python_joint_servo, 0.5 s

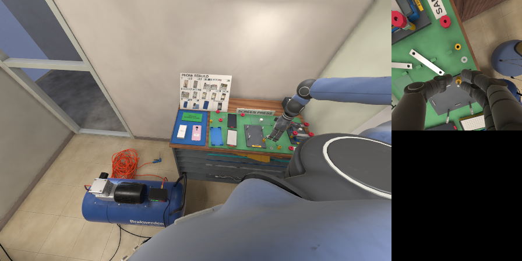R joints 74 101 -104 111 -60 -8 -20, 370 -750 112, 1 -1 -100, -47 88 -1, 16, tips 0 -20 176, 15 18 178, -15 19 178. Torso joints 930. Base. Head -28 52. Camera 119 -47 879, 54 -28 -79, -47 -88 0
arm.servo_j([1.290, 1.762, -1.821, 1.936, -1.049, -0.144, -0.357])
arm.gripper.move(0.016)
arm.move_thumb(0.000, -0.020, 0.176)
arm.move_index(0.015, 0.018, 0.178)
arm.move_middle(-0.015, 0.019, 0.178)
torso.move(0.930)
base.move(0.000, 0.000, 0.000)
head.move(-0.488, 0.907)

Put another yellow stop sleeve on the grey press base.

arm.servo_j([1.275, 1.828, -1.921, 1.888, -0.936, -0.124, -0.094])
base.move(0.000, 0.000, 0.001)
head.move(-0.487, 0.907)
